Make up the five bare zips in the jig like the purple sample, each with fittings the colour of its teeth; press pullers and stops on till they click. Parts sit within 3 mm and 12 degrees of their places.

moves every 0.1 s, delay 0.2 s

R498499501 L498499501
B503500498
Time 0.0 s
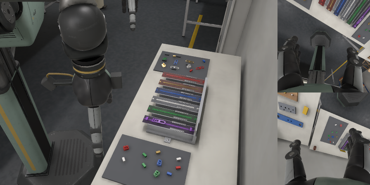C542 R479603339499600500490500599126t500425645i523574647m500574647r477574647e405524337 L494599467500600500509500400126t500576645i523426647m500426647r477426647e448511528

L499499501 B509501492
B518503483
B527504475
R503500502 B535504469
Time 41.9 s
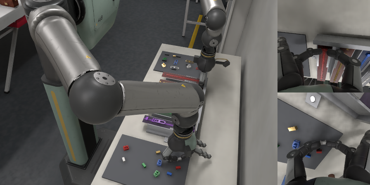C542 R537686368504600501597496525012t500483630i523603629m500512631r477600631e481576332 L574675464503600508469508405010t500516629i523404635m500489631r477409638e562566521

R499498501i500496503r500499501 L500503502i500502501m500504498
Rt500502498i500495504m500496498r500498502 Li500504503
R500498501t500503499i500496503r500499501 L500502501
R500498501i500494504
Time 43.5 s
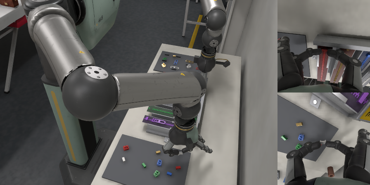C542 R537674368504600501597496525010t500484629i523591638m500511631r477597634e478571330 L574675464503600508469508405012t500517629i523409638m500488631r477410638e562566522

R509449525500498500500e515458514 L494486531499511501500t500503500i500494495r500493495
R514461538500493501500e526467521 L491491546499515501500i500495496r500495496
R517475545500481500500e531481524 L489495556499518501500
R518488547500470499500e532491524 L488499560499521502500i500499499
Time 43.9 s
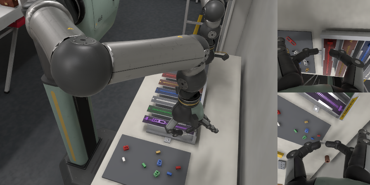C542 R539649375505600501596495528010t500484629i523591638m500511631r477597634e482551335 L572668473504600506458507410026t500523628i523400631m500479631r477399631e560560536

R518496546501464499500e532495525 L487507558498521502500
R516500544501461499500e530496526 L487515552499518501500
R517501544502460498500e529496529 L490523538500513501500i500498498e485520535
R517502543502464499500e529497531 L494526522500508501500e492524518
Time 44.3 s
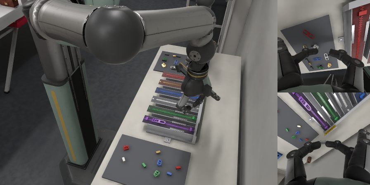C542 R546645393504600503578495563010t500484629i523591638m500511631r477597634e492548343 L568669496503600503435505424027t500523628i523399631m500479631r477398629e553559556

R519512544501474499500 L497522510500504501500
R518525543501485499500 L499514503
R512539532501494499500 L499506500
R507547519 L498501499500500499500
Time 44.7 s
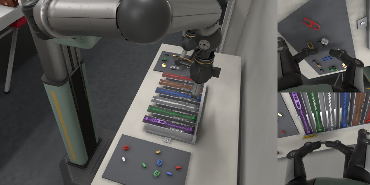C542 R554647413503600507536492593010t500484629i523591638m500511631r477597634e505548357 L565679508502600502425503434027t500523628i523400631m500479631r477398629e549567566

R502544507
R499534500
R498524498
R498514499
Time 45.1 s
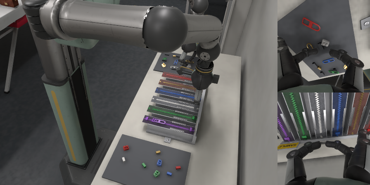C542 R559666424502600508531492595010t500484629i523591638m500511631r477597634e514560366 L565681508503600502425504434027t500523628i523400631m500479631r477398629e549568566

R499505499
R499501499
hold
hold
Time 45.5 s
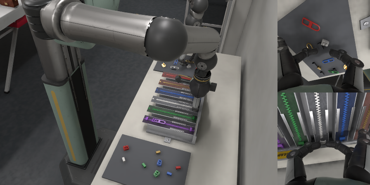C542 R559673423503600508531491595010t500484629i523591638m500511631r477597634e515565367 L565681508503600502425504434027t500523628i523400631m500479631r477398629e549568566

hold
hold
R498499499 L499499498
R498499498 L499498498
hold
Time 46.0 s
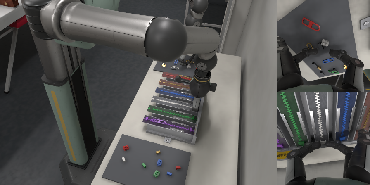C542 R559673423503600508531491595010t500484629i523591638m500511631r477597634e515565366 L565681508503600502425504434027t500523628i523400631m500479631r477398629e549568566

hold
L499499499
hold
R499501500
R499504500
R499506500
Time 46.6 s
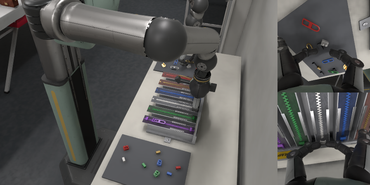C542 R558673423503600508531491595010t500484629i523591638m500511631r477597634e514565366 L565681507503600502425504434027t500523628i523400631m500479631r477398629e549568566

R499505500
R499503499
R499501498
R498501497
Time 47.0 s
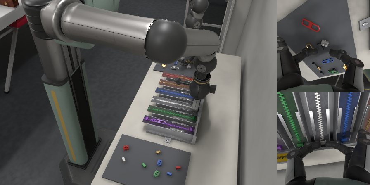C542 R559675423503600508531491595010t500484629i523591638m500511631r477597634e515567367 L565681507503600502425504434027t500523628i523400631m500479631r477398629e549568566

R498501497
R498501498
R499501499
R499502500
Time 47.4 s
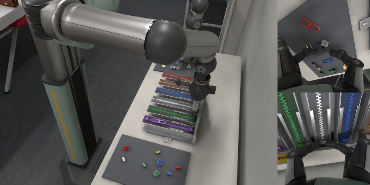C542 R559676423503600508531491595010t500484629i523591638m500512631r477597634e515567366 L565681507503600502425504434027t500523628i523400631m500479631r477398629e549568566

R498503500
hold
hold
hold
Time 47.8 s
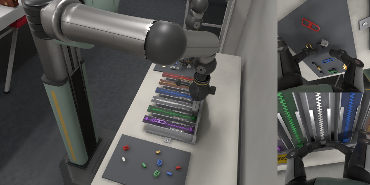C542 R559677423503600508531491595010t500484628i523591638m500512631r477597634e515567367 L565681507503600502425504434027t500523628i523400631m500479631r477398629e549568566

Rt500501500m500498499 L501498497
R498500500t500500501m500499500 L503497495
R498499499t500499500m500501500 L504499494
R498498500 L503500496500499500500
R498494500t500498500m500502500 L501500498
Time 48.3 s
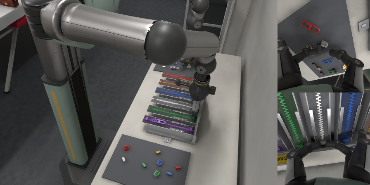C542 R559677423503600508531491595010t500484628i523591638m500512631r477597634e515567367 L566680506503600502425504434027t500523628i523400631m500479631r477398629e549568565

R498489499500499500500t500497500i500501499m500503500r500501499
R493487496499495500500t500494500i500506495m500507500r500503497
R487488493499489500500t500494500i500508493m500507500r500505496
R477491487500481500500t500496500i500509493r500504497
